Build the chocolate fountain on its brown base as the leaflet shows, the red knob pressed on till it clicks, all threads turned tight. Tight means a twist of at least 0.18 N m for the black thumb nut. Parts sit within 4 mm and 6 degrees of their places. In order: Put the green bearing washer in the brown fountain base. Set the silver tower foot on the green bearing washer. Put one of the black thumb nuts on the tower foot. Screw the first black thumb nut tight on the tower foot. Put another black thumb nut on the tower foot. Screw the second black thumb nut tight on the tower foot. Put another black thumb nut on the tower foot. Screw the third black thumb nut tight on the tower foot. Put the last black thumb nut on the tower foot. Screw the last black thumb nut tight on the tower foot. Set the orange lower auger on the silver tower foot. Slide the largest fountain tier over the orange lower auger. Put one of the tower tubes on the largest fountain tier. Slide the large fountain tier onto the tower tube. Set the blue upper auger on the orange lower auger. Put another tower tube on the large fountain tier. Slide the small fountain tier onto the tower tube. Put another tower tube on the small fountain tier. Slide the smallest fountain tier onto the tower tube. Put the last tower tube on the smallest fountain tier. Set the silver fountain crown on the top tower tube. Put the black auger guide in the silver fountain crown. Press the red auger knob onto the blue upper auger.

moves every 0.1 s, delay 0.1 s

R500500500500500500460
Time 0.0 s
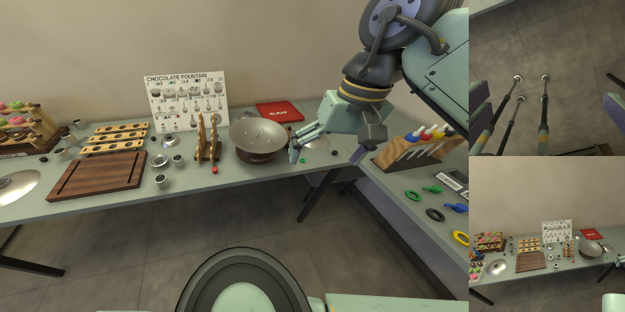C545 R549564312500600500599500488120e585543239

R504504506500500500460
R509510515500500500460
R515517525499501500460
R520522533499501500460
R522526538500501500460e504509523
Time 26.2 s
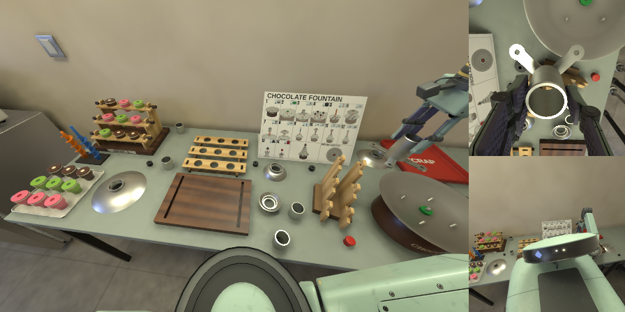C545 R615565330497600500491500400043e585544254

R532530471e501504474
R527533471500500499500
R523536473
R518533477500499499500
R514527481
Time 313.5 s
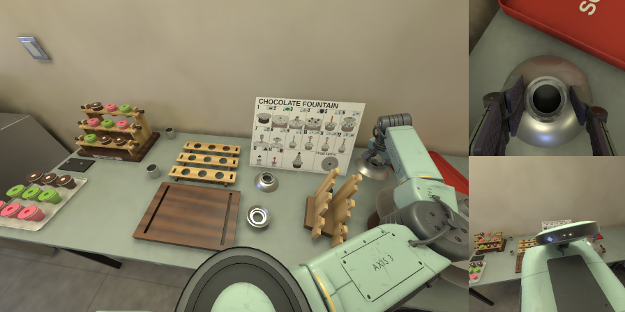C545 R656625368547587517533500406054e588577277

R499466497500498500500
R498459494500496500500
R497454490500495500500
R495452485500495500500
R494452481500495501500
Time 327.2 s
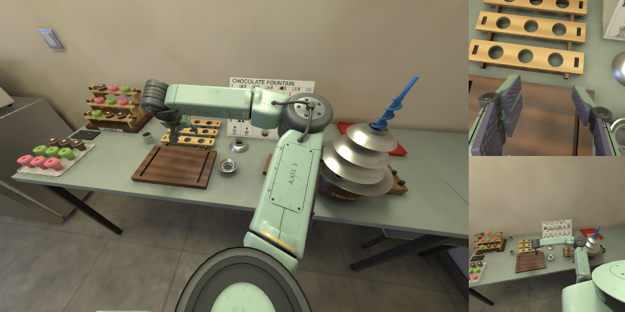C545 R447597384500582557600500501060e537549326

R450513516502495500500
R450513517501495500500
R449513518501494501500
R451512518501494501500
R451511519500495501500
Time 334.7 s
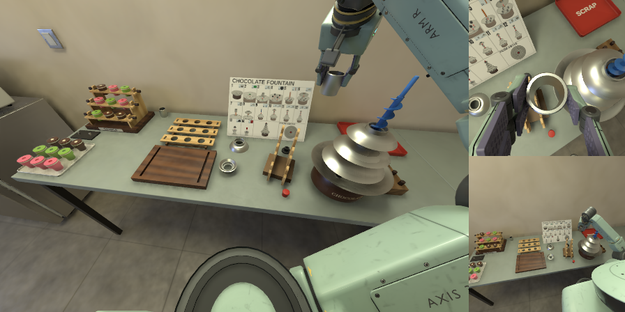C545 R566534357536583543577500436043e580537268

R547477486501506499500e501496487
R548478486501506499500e501499493
R547479486500505499500e501501498
R542480487500504499500
R533484490500504499500e499500502
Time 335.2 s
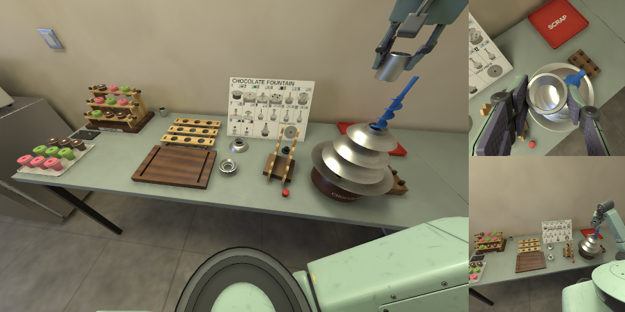C545 R592522350540583540570500429043e580535262

R522489494e499500504
R510495499e499499501
R503498500e500500499
hold
hold
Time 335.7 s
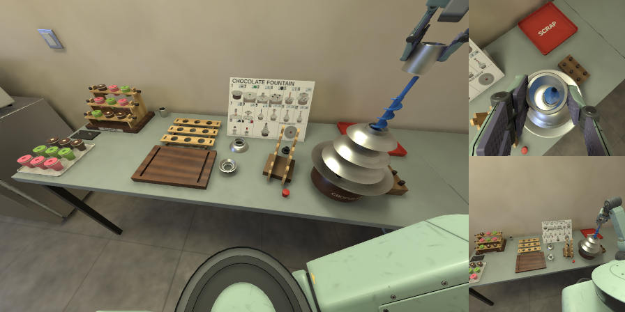C545 R600518348542582539568500427043e580534263

hold
hold
R507503499
R514506499
R512513500e504506491
R504519500e505505485
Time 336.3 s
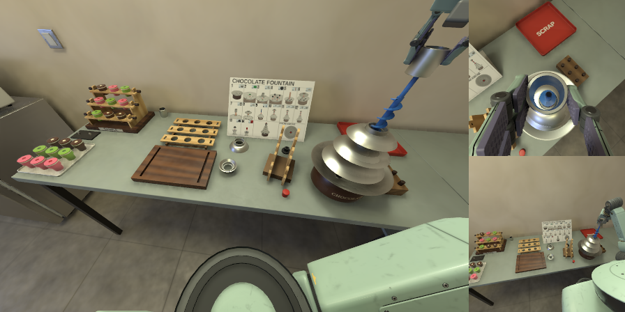C545 R604520347542582538568500426043e580536262

R500524500
R500526500
R501523500
R500517500
R499513500500500500500
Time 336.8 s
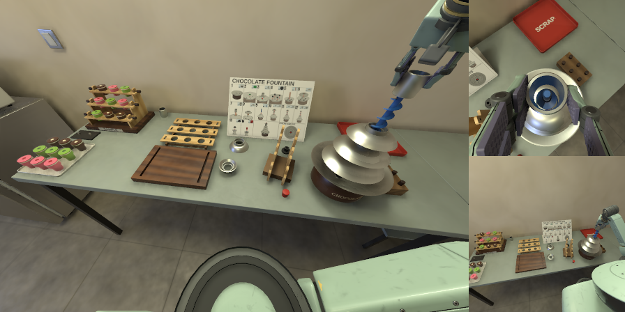C545 R604533347542582539568500427043e584542256

R500512500e502504491
R500512500e500500489
R500512499e500500490
R500513500e502504492
R500516500
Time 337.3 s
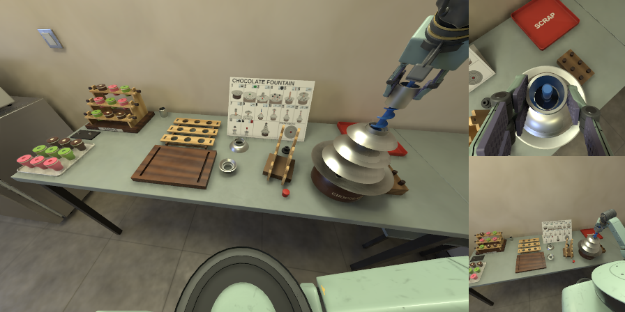C545 R604539347543582539568499426043e585543252

R500522499
R500526499
R501527500
R501525500
R500517499
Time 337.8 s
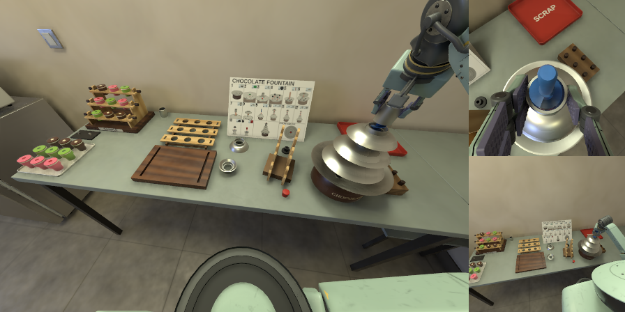C545 R605553347543582539568499426043e588550248

R499511500
R500508500
R500507500
R500505500
hold
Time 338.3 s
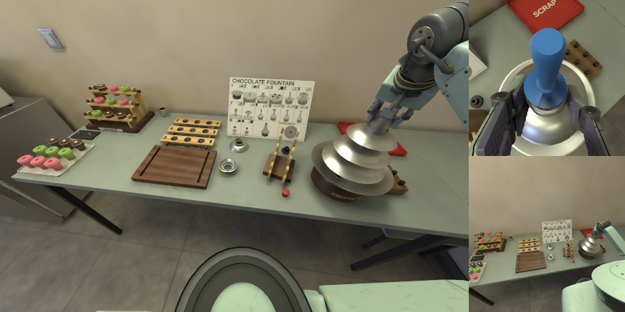C545 R604558347542582539568500427043e589554246

hold
R501501500500500500514
hold
R500501500
hold
hold
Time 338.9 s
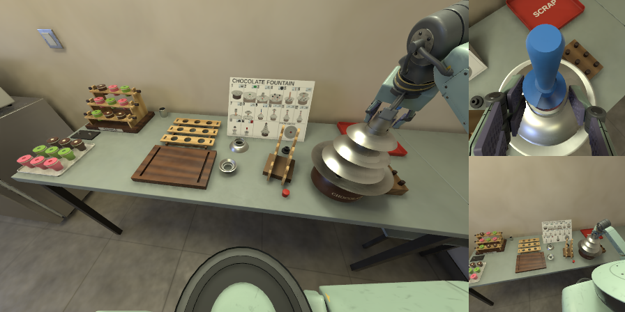C545 R604558347542582539568500427056e589554246

hold
R496498496
R489494489e496489487
R482490483e494483481
R476487478
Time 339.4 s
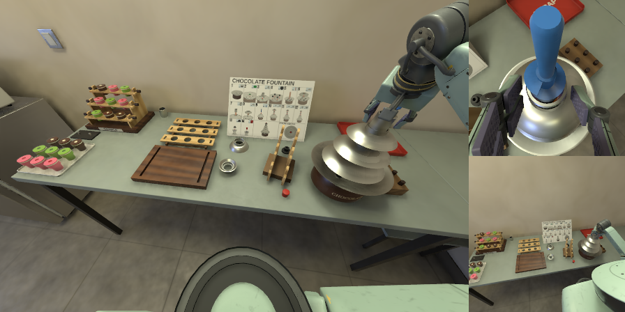C545 R602557345543582539568500426057e589552244

R476488480500500501506
R481491484
R484495494500499500500
R482498507501498499500
R477502521502498498500
